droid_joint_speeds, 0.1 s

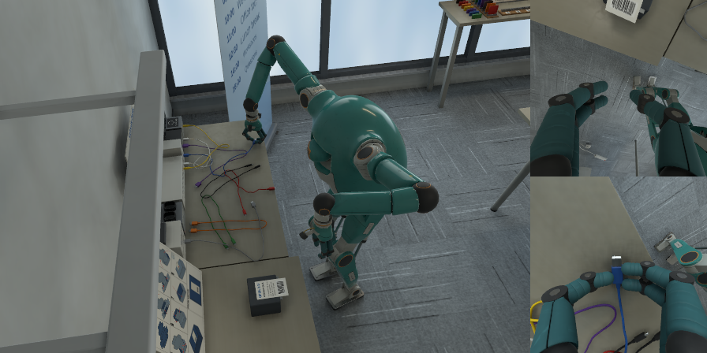R joints 29 117 -59 123 89 -37 -109, 250 -494 765, -4 -1 -100, -70 71 2, 9, tips 0 -15 129, 12 11 130, -12 11 130. L joints 84 115 -61 122 -69 82 -60, 361 404 986, 1 -5 -100, 1 -100 5, 30, tips 0 24 145, 12 -23 146, -12 -23 146. Torso joints 432. Base. Camera 884 1300 2312, -26 -68 -69, -92 39 -5

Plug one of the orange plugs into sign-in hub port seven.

[-0.01, -0.03, 0.00, -0.01, -0.04, 0.00, 0.02, 1.00, 0.000, 0.000, 0.000, 0.000, 0.000, 0.000, 0.000, 0.000, 0.000, 0.00, -0.01, 0.00, 0.00, 0.00, 0.00, 0.00, 0.76, 0.000, 0.000, 0.000, 0.000, 0.000, 0.000, 0.000, 0.000, 0.000, 0.000, 0.000, 0.000, 0.00]
